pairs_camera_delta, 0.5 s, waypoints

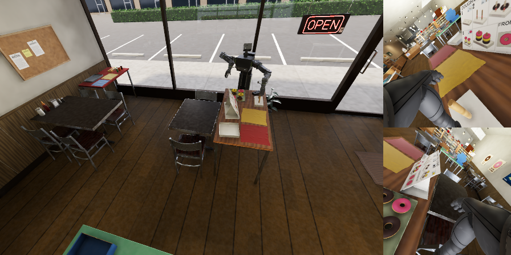R 579 -802 2501, 8 75 65, -60 56 -57, 81, tips 12 -25 95, 18 103 95, 3 103 97, -11 104 94, -23 97 78. L 981 -479 2288, -2 76 65, 31 -61 72, 81, tips 12 25 95, 18 -103 95, 3 -104 97, -10 -104 94, -24 -99 77. Base. Camera 1401, -6 -74 -67

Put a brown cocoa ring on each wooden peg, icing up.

R: position x=+50 y=+96 z=+37 rotation rx=-9.9 ry=+6.6 rz=-7.5 thumb thumb_x=+0 thumb_y=+2 thumb_z=+1 index index_x=+0 index_y=-7 index_z=+5 middle middle_x=+0 middle_y=-6 middle_z=+4 ring ring_x=+0 ring_y=-6 ring_z=+3 little little_x=+0 little_y=-2 little_z=+2 | L: position x=-105 y=-29 z=+61 rotation rx=-2.1 ry=-20.2 rz=-1.8 thumb thumb_x=+0 thumb_y=-2 thumb_z=+1 index index_x=+0 index_y=+5 index_z=+3 middle middle_x=+0 middle_y=+5 middle_z=+3 ring ring_x=+0 ring_y=+6 ring_z=+4 little little_x=+0 little_y=+5 little_z=+4
